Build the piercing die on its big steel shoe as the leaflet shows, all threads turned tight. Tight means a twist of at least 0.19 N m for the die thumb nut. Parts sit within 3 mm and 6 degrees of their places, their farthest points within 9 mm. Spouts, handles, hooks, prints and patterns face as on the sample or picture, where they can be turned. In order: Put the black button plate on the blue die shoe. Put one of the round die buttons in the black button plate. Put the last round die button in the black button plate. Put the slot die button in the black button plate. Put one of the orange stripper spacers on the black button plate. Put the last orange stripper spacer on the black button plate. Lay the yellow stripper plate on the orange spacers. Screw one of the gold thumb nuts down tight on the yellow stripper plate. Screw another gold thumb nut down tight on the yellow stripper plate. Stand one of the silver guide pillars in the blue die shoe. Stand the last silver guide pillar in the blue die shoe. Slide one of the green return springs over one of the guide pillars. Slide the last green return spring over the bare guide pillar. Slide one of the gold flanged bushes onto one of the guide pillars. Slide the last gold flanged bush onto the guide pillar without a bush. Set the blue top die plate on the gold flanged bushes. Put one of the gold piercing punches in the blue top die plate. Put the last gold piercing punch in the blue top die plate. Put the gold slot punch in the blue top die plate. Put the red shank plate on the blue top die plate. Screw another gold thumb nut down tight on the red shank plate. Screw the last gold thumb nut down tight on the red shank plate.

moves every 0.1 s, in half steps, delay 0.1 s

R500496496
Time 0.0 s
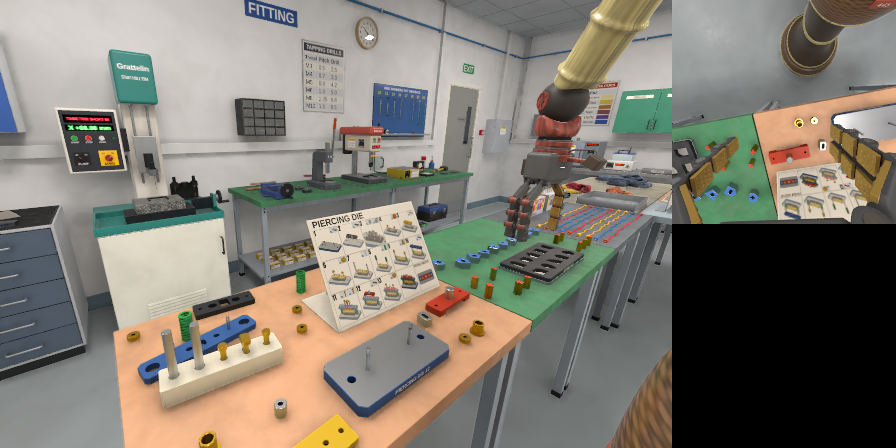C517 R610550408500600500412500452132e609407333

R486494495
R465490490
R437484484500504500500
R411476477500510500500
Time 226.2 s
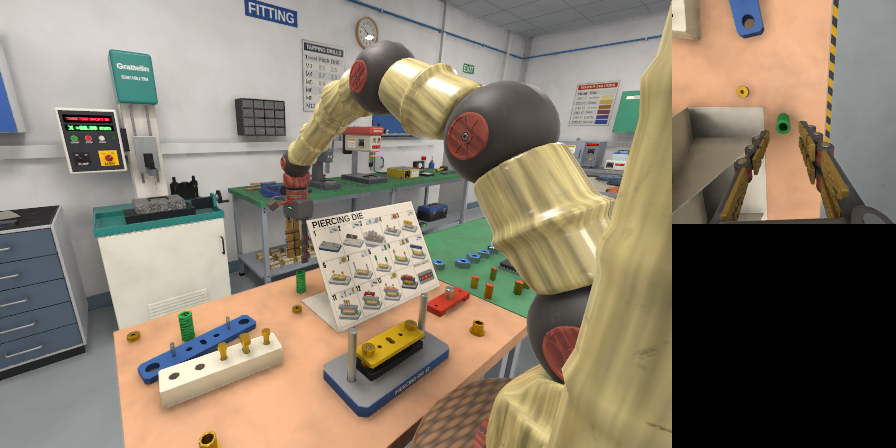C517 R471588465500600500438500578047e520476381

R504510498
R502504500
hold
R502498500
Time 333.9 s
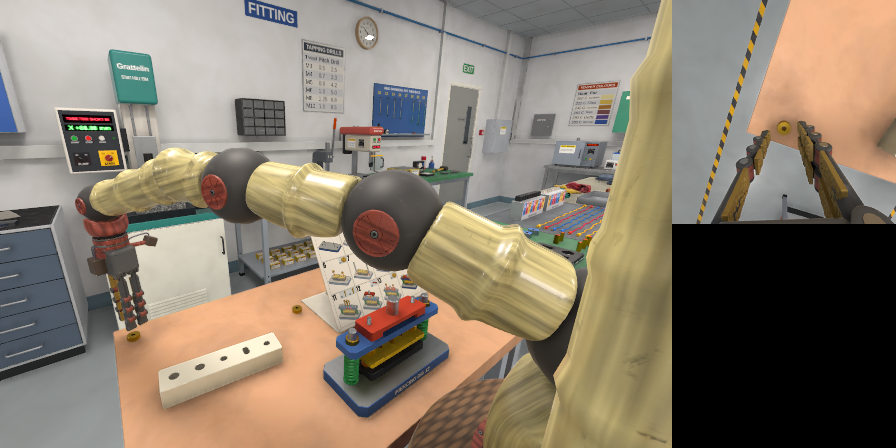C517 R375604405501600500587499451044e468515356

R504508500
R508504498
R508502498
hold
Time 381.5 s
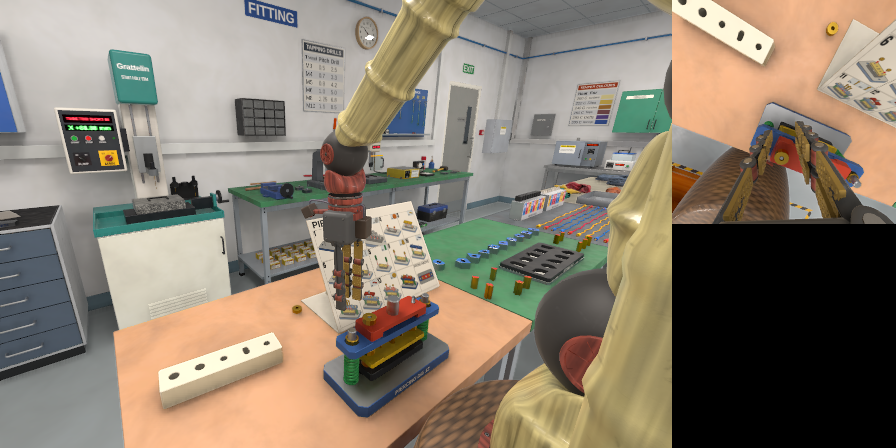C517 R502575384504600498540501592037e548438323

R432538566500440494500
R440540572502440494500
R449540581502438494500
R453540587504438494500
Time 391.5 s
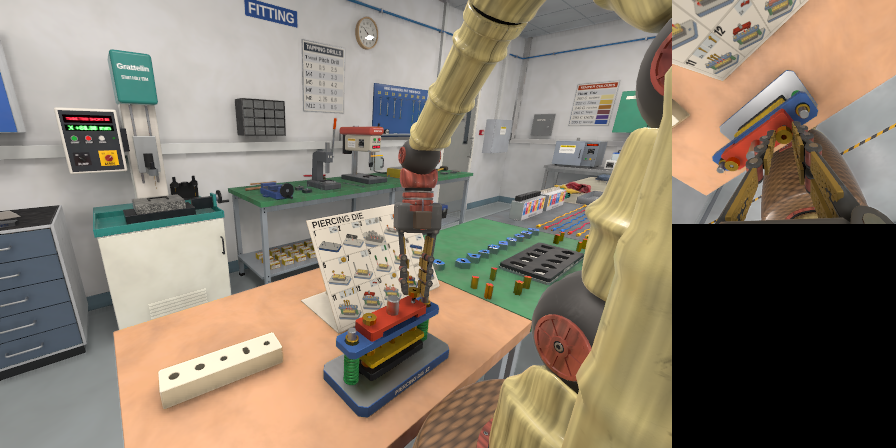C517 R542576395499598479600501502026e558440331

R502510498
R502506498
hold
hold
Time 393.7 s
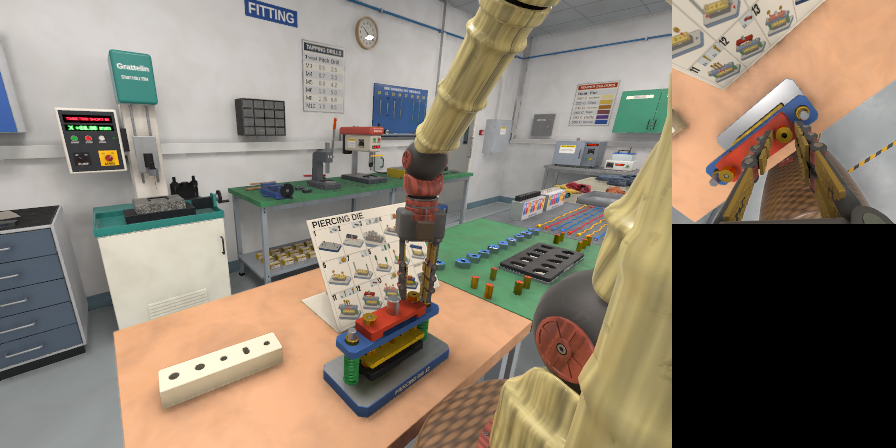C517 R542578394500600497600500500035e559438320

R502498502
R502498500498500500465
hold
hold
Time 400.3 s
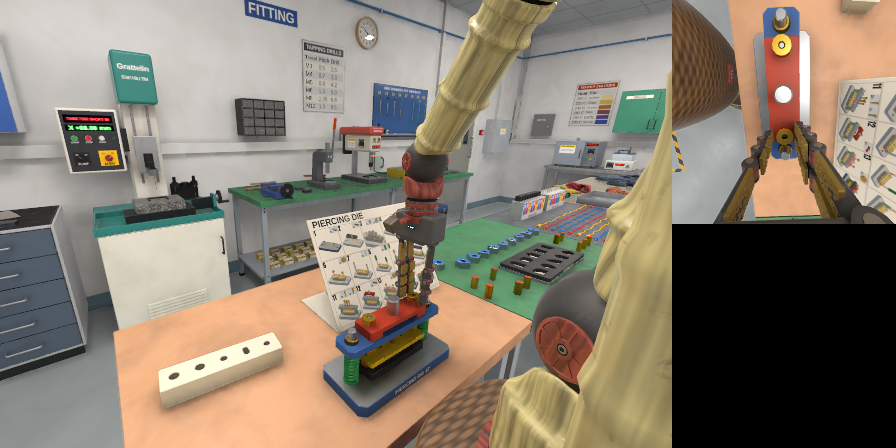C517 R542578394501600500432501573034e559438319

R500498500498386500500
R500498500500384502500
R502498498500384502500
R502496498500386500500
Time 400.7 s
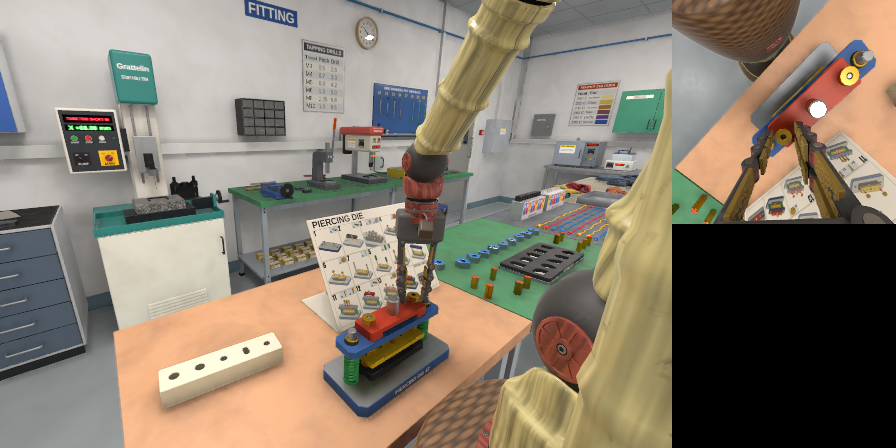C517 R542579394500600500400500499034e559438320

R500496498500386500500
R500498498500386500500
R500498498500386500500
R502498496500386500500
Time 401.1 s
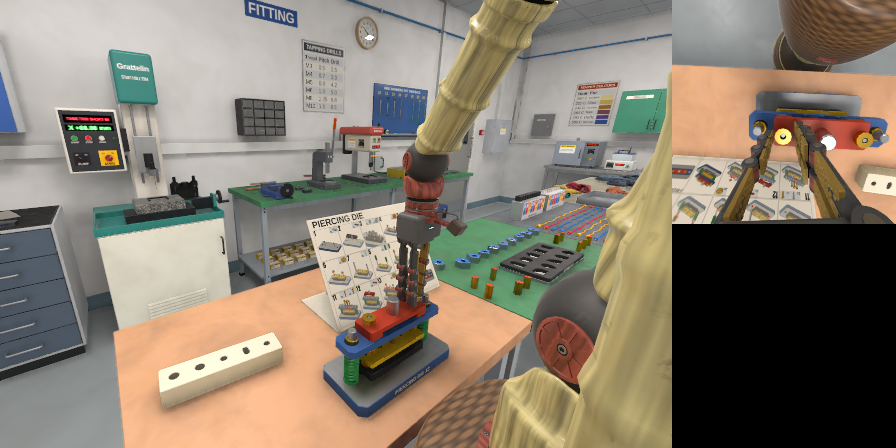C517 R542579394500600500433500425034e559438319

R502496496498386500500
R502496498498386502500
R502498498500386502500
R502498496500386500500
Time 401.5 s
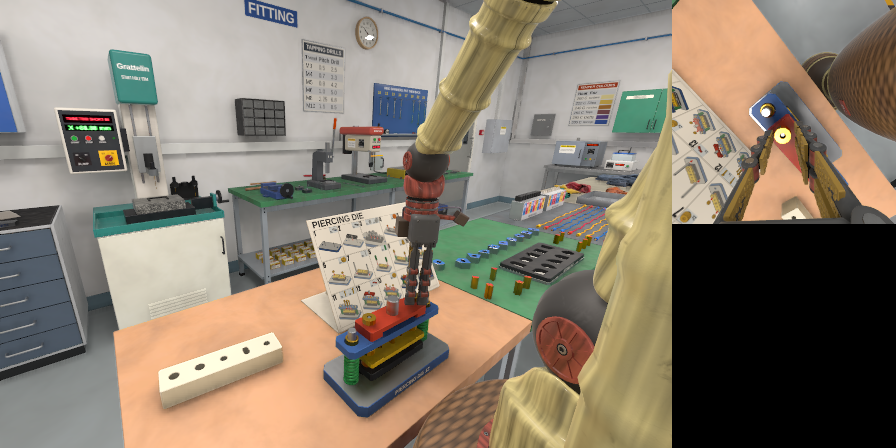C517 R541578394499600499510499400034e559438320

R502498496500384500500
R502496498500384500500
R504498498500386502500
R504498498500390502500
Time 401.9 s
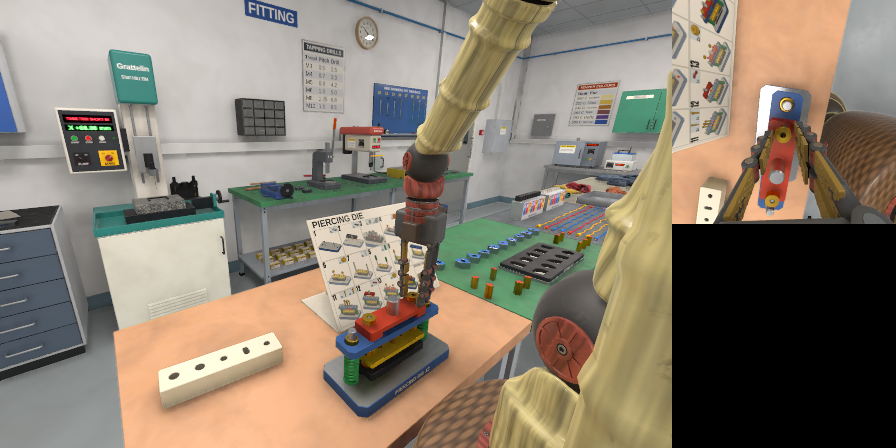C517 R542578394500600499581500441034e559438320

R504498498500404500500
R502496498500424500500
R502496498500458500500
R502498500500486500500
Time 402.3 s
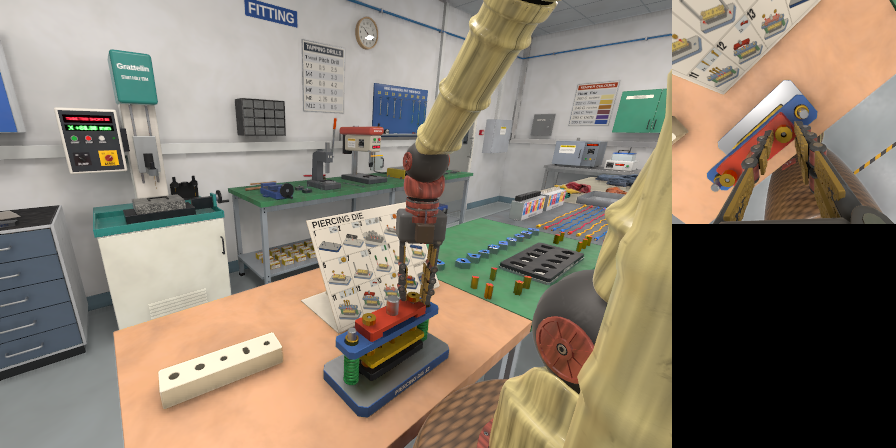C517 R542578393500600499600500500034e559438320

hold
R502498498500500500466
hold
hold
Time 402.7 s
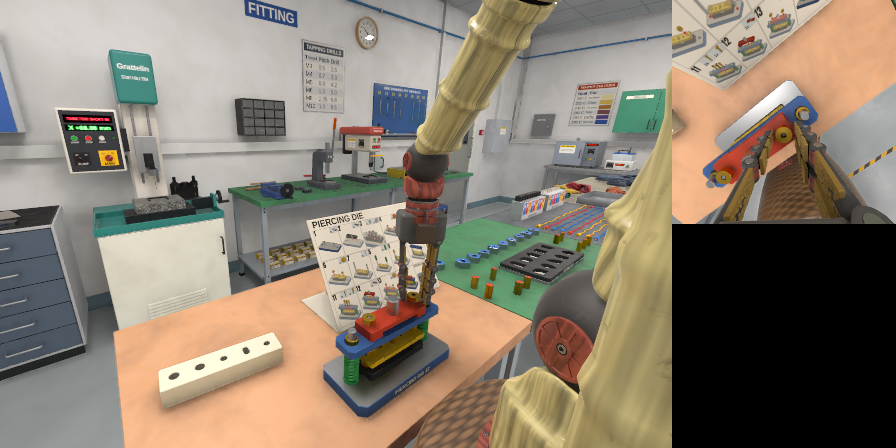C517 R542579393500600499600500502034e559438320

hold
hold
hold
hold
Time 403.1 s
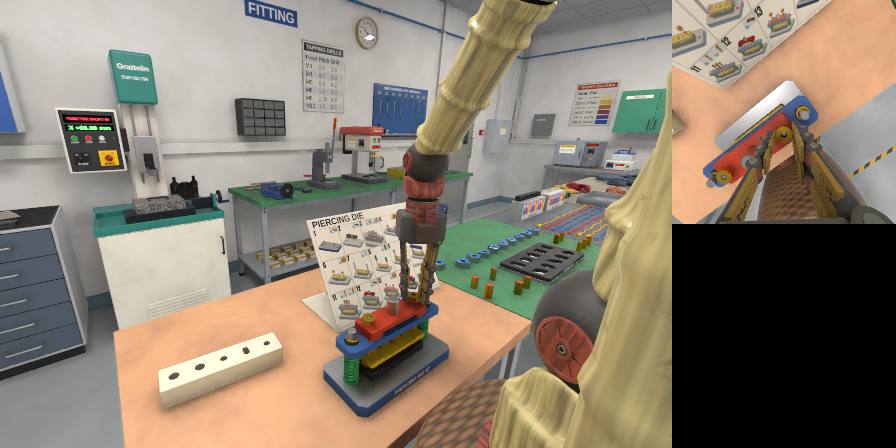C517 R542579393500600499600500502027e559438320

hold
hold
hold
R502496500500528500500
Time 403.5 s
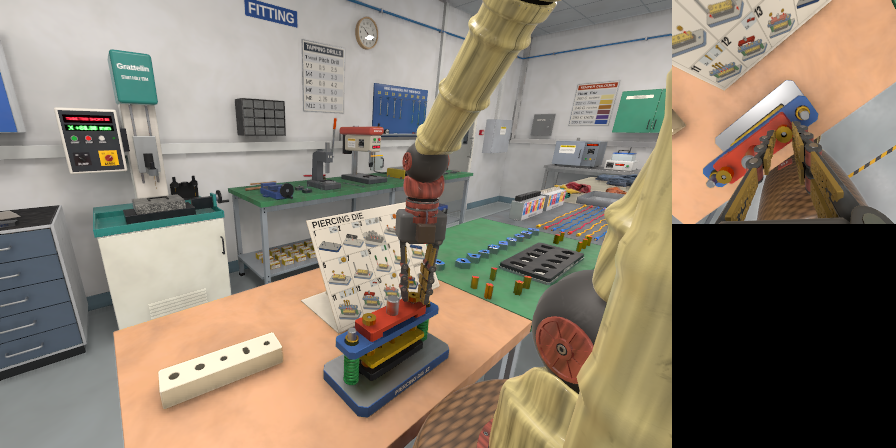C517 R542579393500600499600500502026e559438320

R500498500500558500500
R500498500500586500500
R502496500502604500500
R502496500502612500500
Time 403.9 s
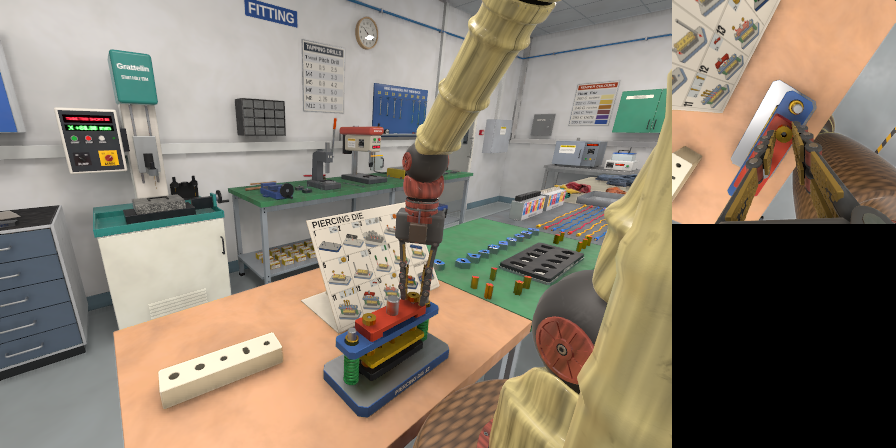C517 R541579393500600499590500457026e559438320

R502498500500614500500
R502498500500614500500
R504498498500614498500
R504498498500614498500
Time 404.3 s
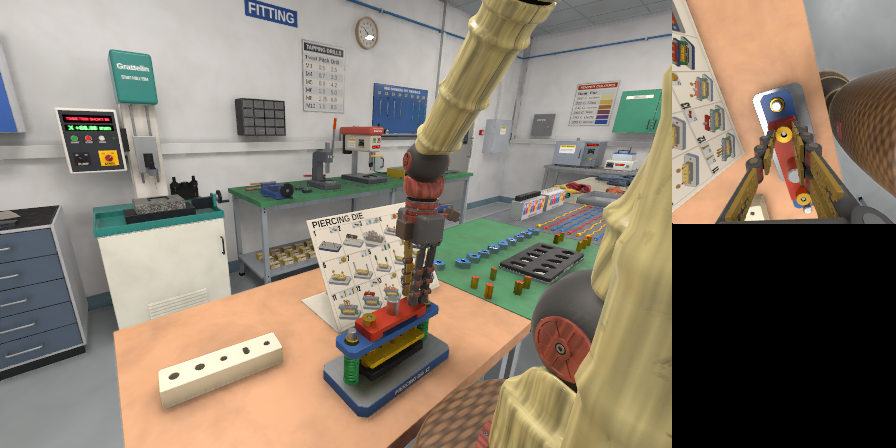C517 R541579394499600499529500404026e559438320

R504498498500616498500
R506498496500616498500
R506498496500614498500
R504498494500614498500
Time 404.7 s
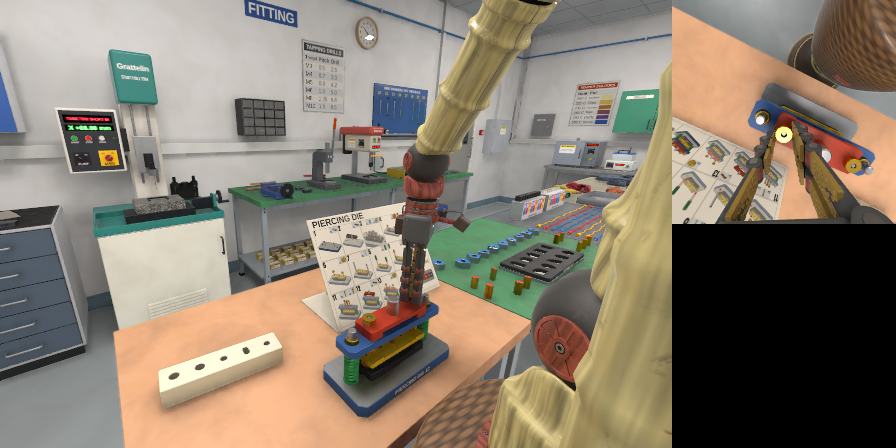C517 R541579395499600500449500414026e560438320

R504498494500614498500
R504498494500614498500
R504498492498614498500
R502498492498614498500
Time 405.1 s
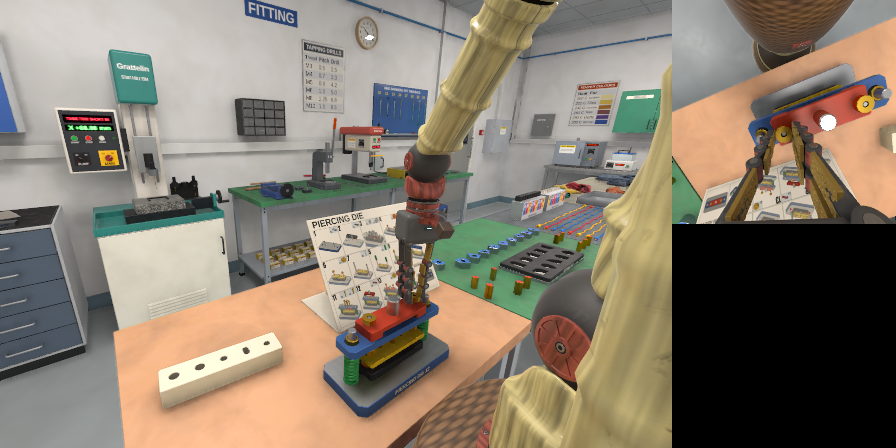C517 R542579395499600501402499480026e560438320

R502498492498614498500
R502498492498616498500
R500498492498616498500
R500498492498614498500
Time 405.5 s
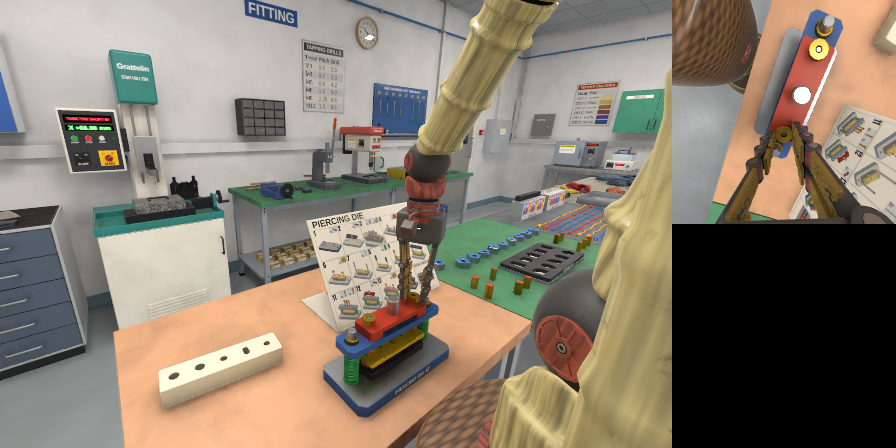C517 R542579395500600501419499559026e560438320

R498498492498614498500
R498498492498614498500
R498498492498614500500
R498498494498614500500
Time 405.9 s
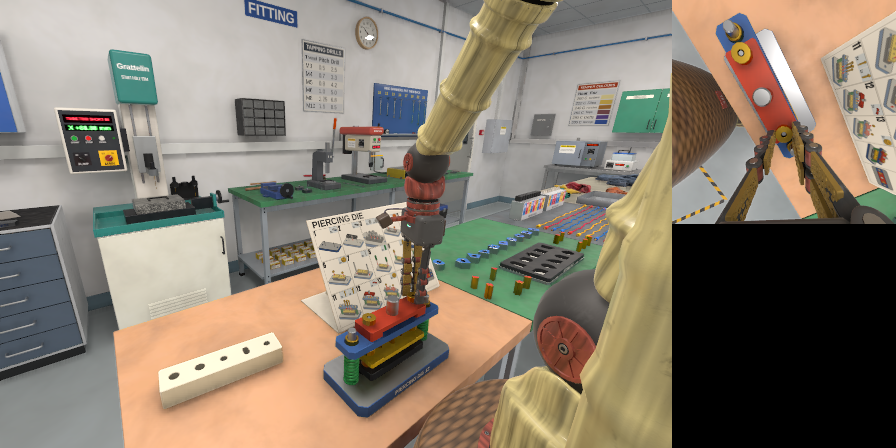C517 R543579394501600500489500599026e559438320

R498498494498614500500
R498498496498614500500
R498496496500612500500
R498496498500596500500
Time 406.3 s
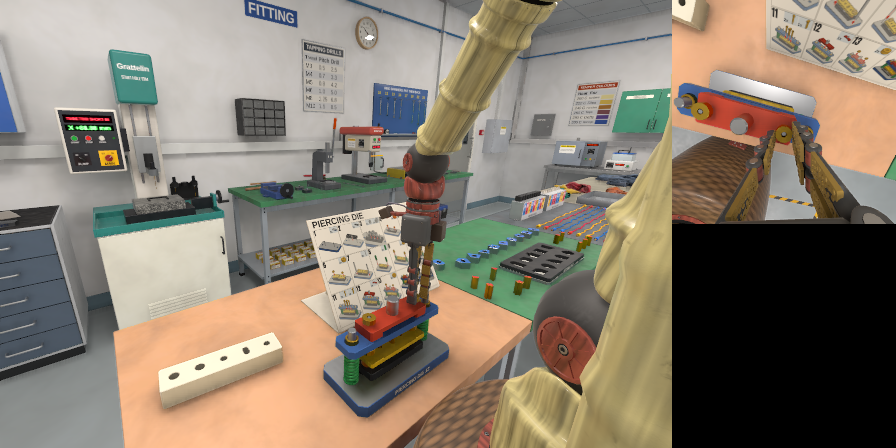C517 R542579394501600499566500575026e559438320

R498496498500576502510
R500496498500544500508
hold
hold
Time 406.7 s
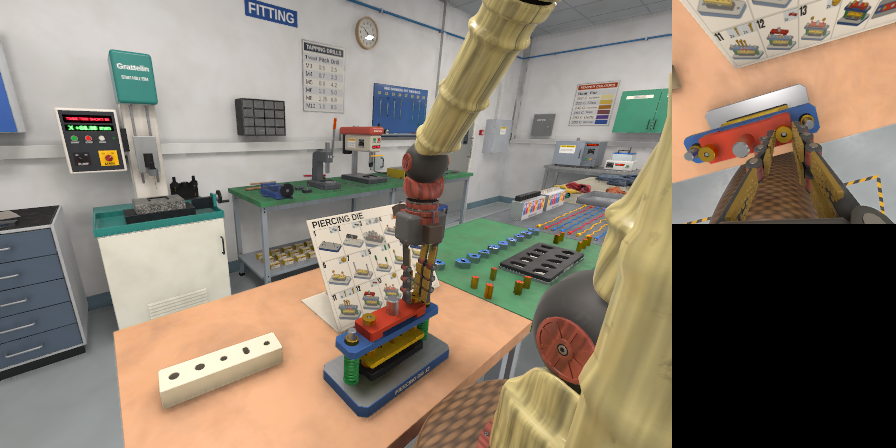C517 R542579393501600499592499539026e559438320

hold
hold
hold
hold
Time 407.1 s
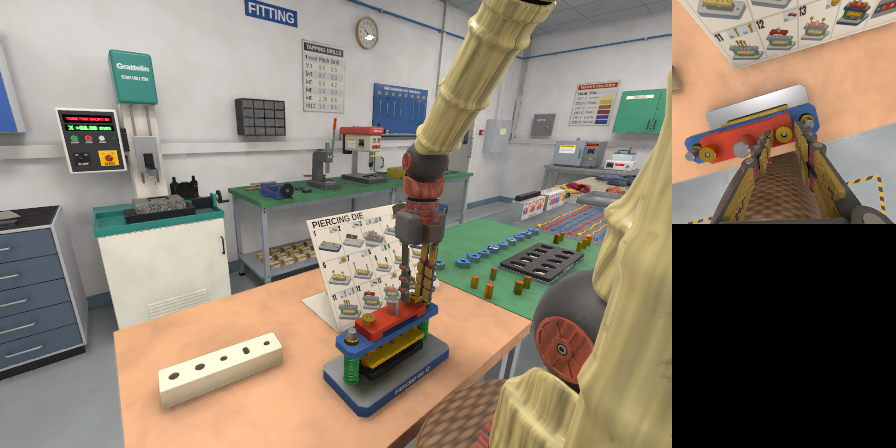C517 R542579394501600499592500539034e559438320

R502498498500472502500
R502498500500442502500
R502498500500414500500
R502498500500396500500
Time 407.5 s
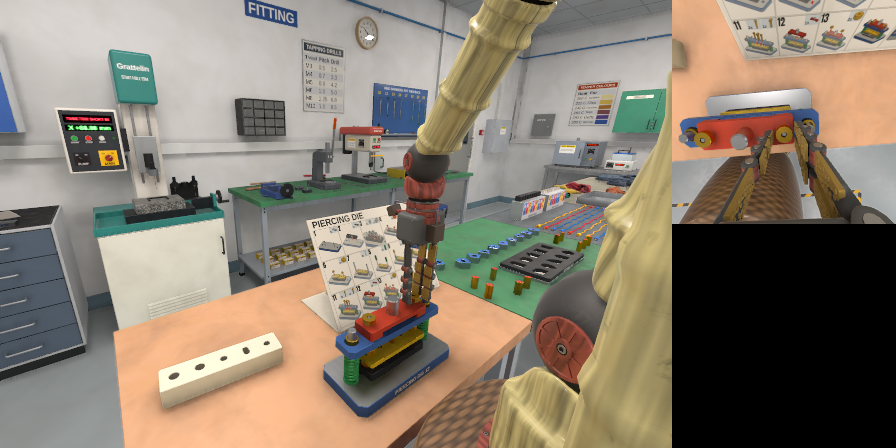C517 R542579394500600499578500562034e559438320

R502498500500388500500
R502498500498386500500
R502498500498386500500
R502496500500386500500
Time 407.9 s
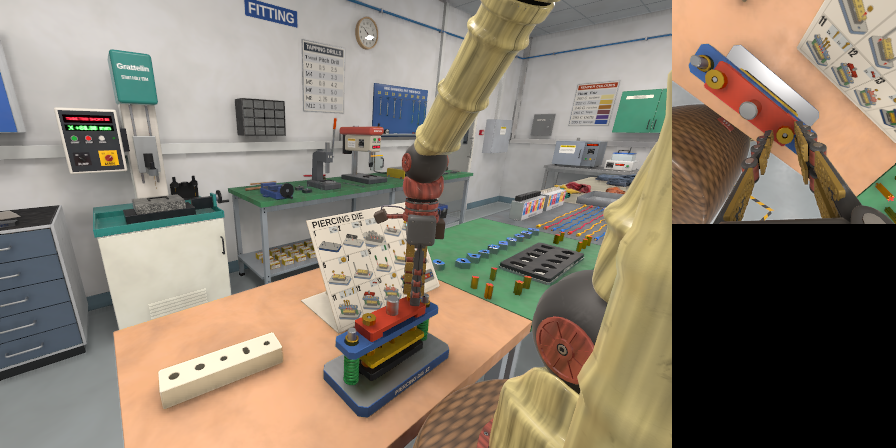C517 R542579394501600499508501600034e559438320

R502496500500386502500
R500496500500384502500
R500498500500386500500
R500498500500386500500
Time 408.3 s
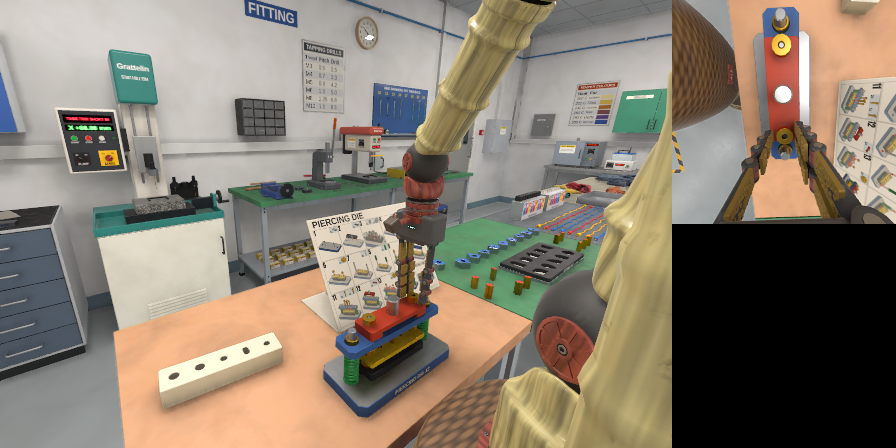C517 R542579394501600500432500573034e559438320

R500498498500386500500
R502498498500386500500
R502498498500386500500
R500496498498386500500
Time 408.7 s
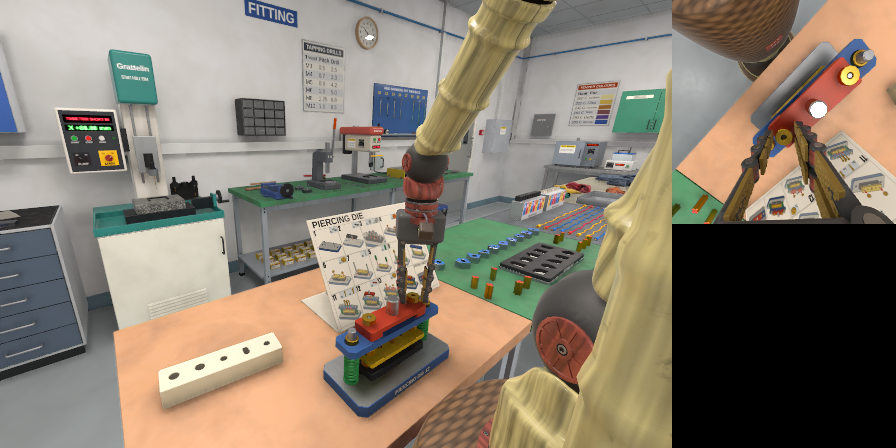C517 R542579394501600501400501500034e559438320

R500496498498384500500
R500498498500384502500
R502498498500386502500
R502498496500386500500
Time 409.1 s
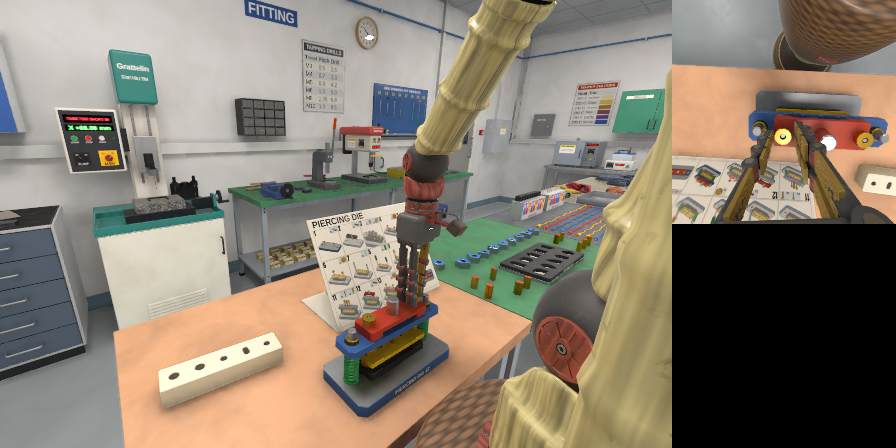C517 R541579394499600500433500426034e559437320

R502496498500386500500
R500498498500386500500
R502498498500386500500
R502498496500386500500
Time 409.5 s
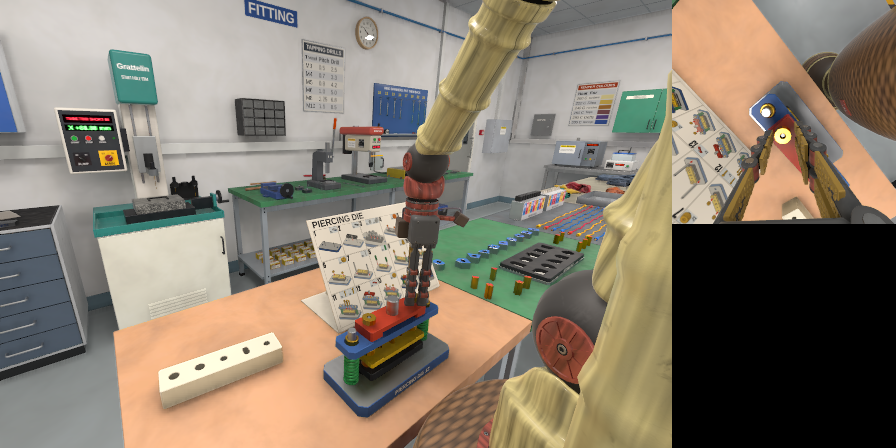C517 R541579394500600500510500400034e559437320

R504496496500386502500
R502496498500386502500
R504498498500386500500
R502498498500388500500
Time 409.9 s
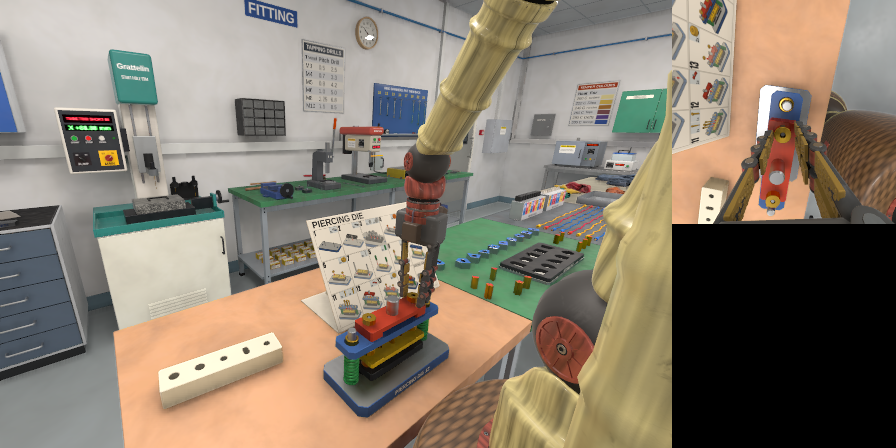C517 R542579394499600499580500440034e559437320

R502498498500404500500
R502496498500424500500
R504496498500456500500
hold
